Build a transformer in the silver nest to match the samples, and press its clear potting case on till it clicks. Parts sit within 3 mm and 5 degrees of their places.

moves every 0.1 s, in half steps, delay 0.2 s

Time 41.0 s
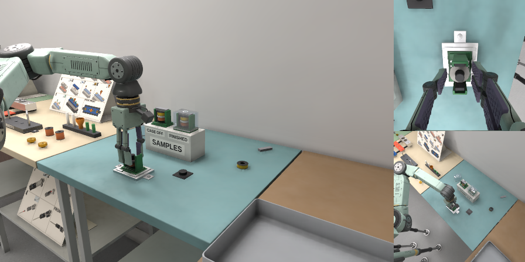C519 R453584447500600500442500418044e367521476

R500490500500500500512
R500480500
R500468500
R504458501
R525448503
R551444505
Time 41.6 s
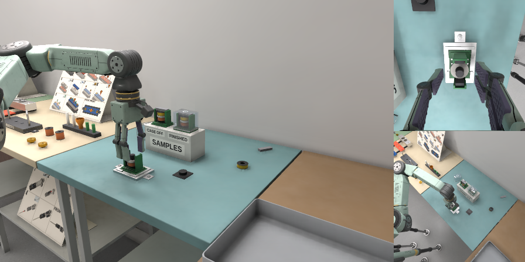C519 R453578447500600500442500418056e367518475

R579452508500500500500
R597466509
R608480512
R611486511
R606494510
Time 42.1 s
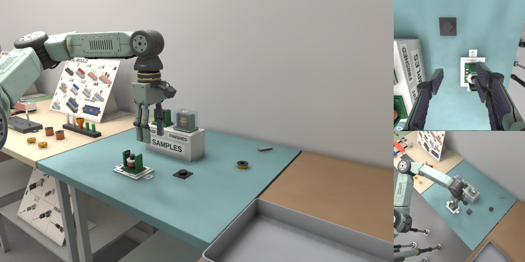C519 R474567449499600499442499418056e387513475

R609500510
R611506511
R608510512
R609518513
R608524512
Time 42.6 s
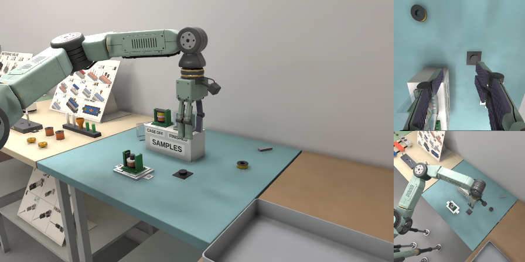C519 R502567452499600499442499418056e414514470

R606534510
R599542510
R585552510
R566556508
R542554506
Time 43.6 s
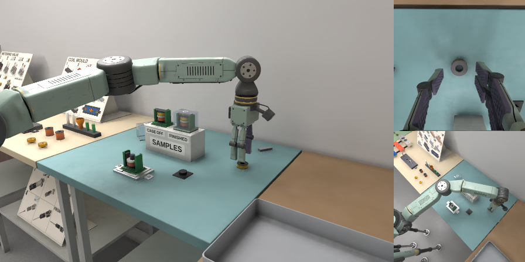C519 R534586455500600500442500418056e444529456

hold
R501508498
R501514498
R500520500
R500522500
R498522499
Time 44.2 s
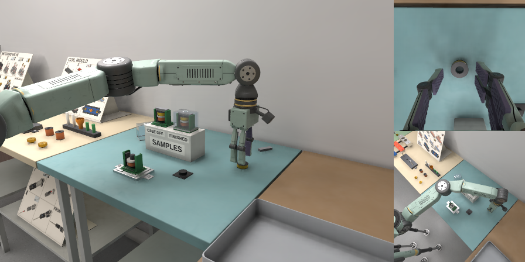C519 R534588455500600500442500418056e444530456

R498516499
R499510502
R502508501
hold
hold
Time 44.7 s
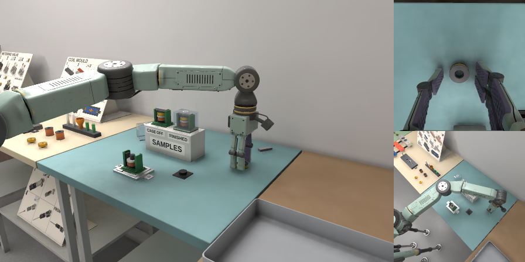C519 R534593455500600500442500418056e444532457

hold
R500498500500500500460
R500500500500500500460
R500500500500500500460
R500500500500500500460
R500500500500500500460
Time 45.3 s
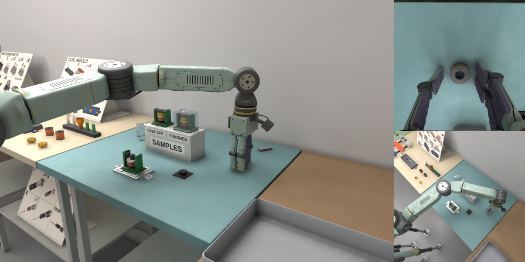C519 R534593455500600500442500418050e444532457

R500500500500500500462
hold
hold
hold
hold
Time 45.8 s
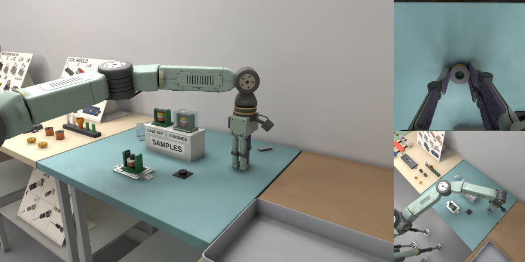C519 R534593455500600500442500418033e444532457

hold
hold
R500488500
R496476499
R478464496
R456460495
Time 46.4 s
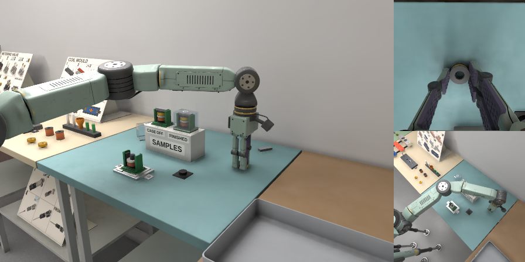C519 R534592455500600500442500418033e443531457

R430460494
R411462492
R403464491
R398466490
R395472491
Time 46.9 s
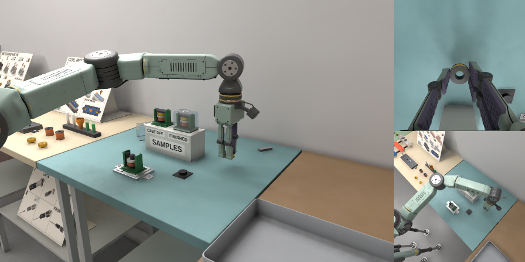C519 R518582454501600501442501418033e426522467

R397474489
R397476489
R397478489
R397482489
R394484490
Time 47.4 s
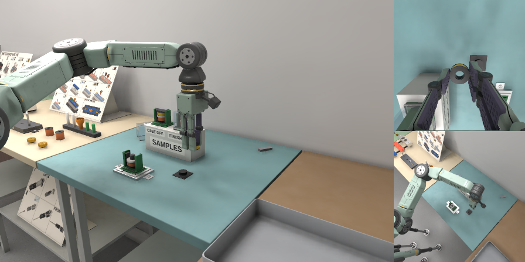C519 R492575451501600501442501418033e401516474

R395488491
R397494492
R405502491
R420508491
R439516492
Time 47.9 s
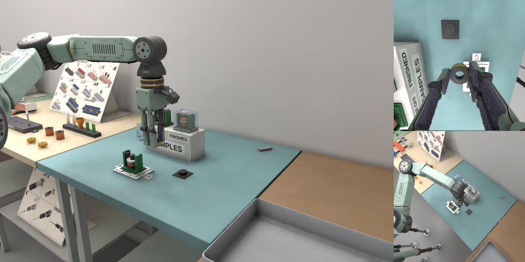C519 R465572448501600501442501418033e376514475

R458520497
R477522498
R491516499
R498508499
hold
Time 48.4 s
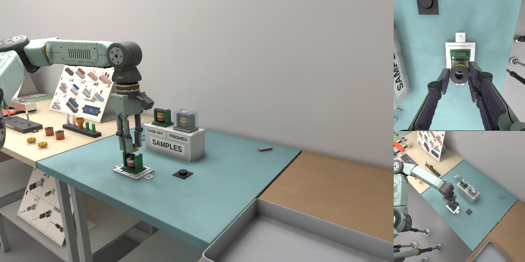C519 R452577447500600500442500418033e366517474

R502500501
hold
hold
hold
R500500500
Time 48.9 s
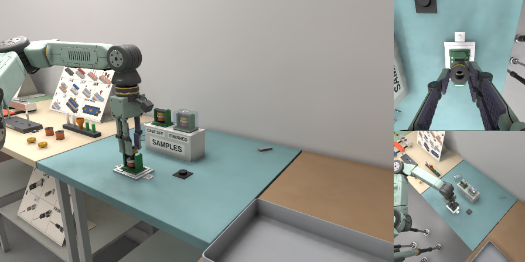C519 R453577447500600500442500418033e366517474

R500504500
R500506500
R500508500
R500508500
R500508500
R500508500
R500510500
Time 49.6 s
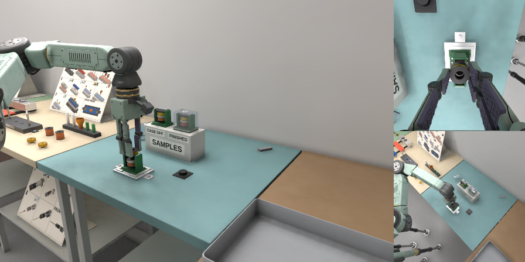C519 R453579447500600500442500418033e367518475

R500510500
R500510500
R500510500
R500508500
R500506500
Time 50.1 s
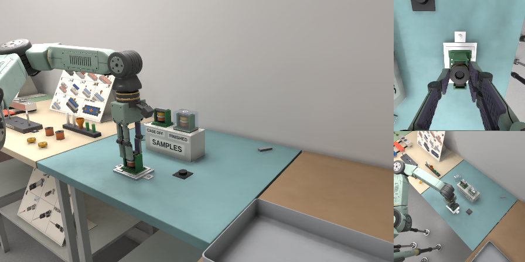C519 R453582447500600500442500418033e367519475

hold
hold
R500500500500500500515
R500500500500500500511
hold
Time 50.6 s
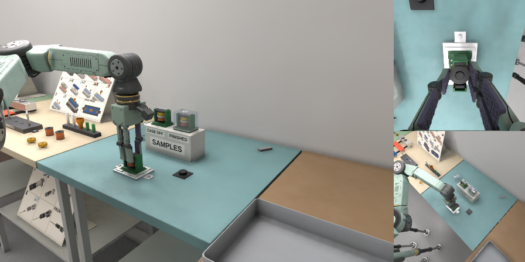C519 R453583447500600500442500418033e367519475

hold
hold
hold
R500492500
R500480500
R500466500
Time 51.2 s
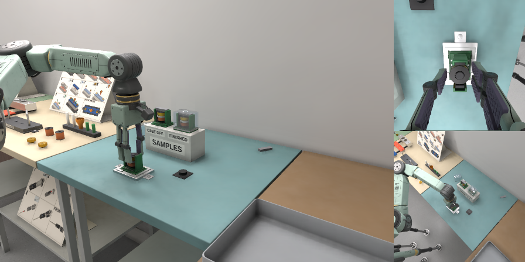C519 R453583447500600500442500418044e367519475

R500460500
R500464500
R500476500
R500488500
hold
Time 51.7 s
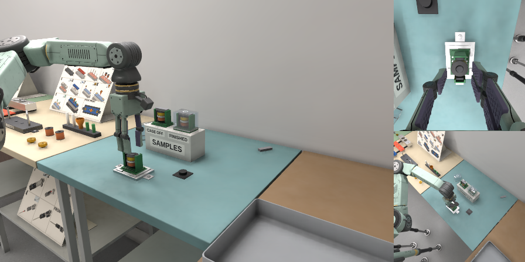C519 R453574447500600500442500418044e366515474

hold
hold
B501498496
B505492484
B511484468
B516476452
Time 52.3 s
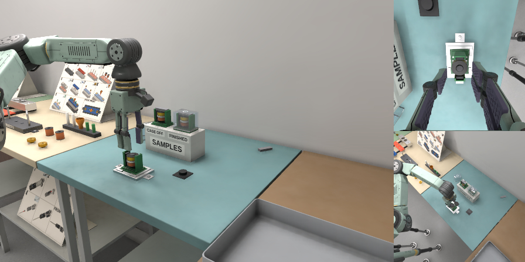C519 R455573445500600500441500419044e370515473

B519470440
B520467434
B520467434
B520468436
R500500500 B517473446
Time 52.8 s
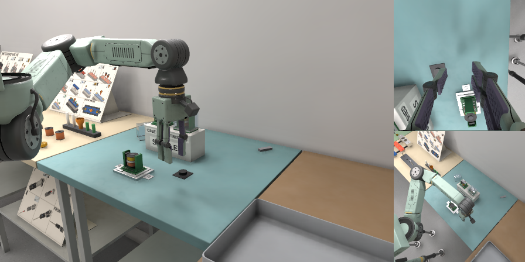C519 R492573419500600500425500434044e415515465

B513480460
B507488476
hold
hold
hold
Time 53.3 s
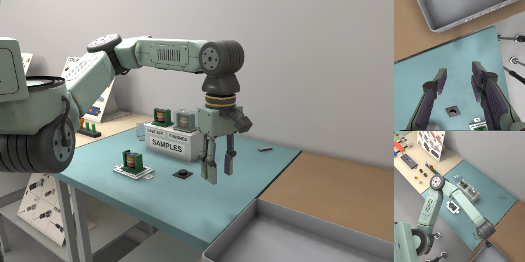C519 R512573399499600500417500444044e441515454

hold
hold
hold
hold
R506502512500496500492
R514502525500490500500
